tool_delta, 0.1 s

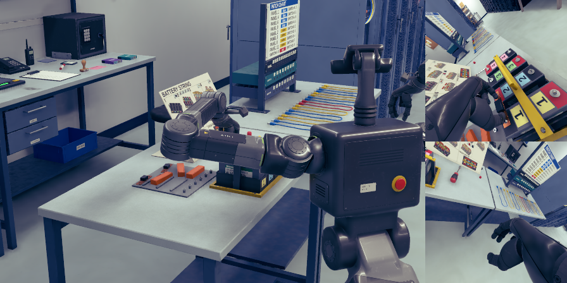R 689 587 2089, 0 100 1, -47 -1 88, 32, tips 15 24 124, 24 71 126, 6 70 125, -10 40 66, -22 39 60. L 67 673 1954, 1 100 1, -45 2 -89, 21, tips 15 -21 124, 16 -70 124, 7 -44 72, -10 -41 62, -21 -40 58. Base. Camera 792, 0 31 95, 100 0 0

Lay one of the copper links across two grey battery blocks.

R500500500500500500501t500500501i500500500m500500500r499500500l500500499 L500500488500500500512t501508501i499490502m500500502r500500502l500500502 B500500500
